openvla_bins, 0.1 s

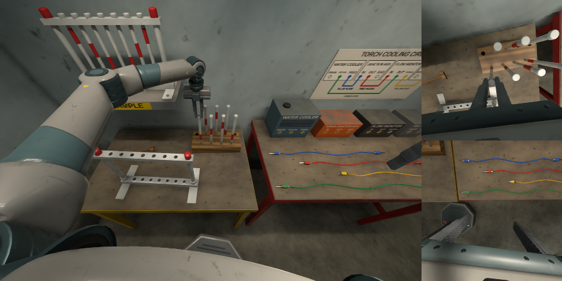R 583 74 387, 0 65 76, 99 11 -10, 128. L -66 -141 788, 0 65 76, 100 4 -3, 20. Base. Camera 825, 0 -65 -76

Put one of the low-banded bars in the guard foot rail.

128 128 128 128 128 128 255 128 120 118 128 128 128 0 128 128 128
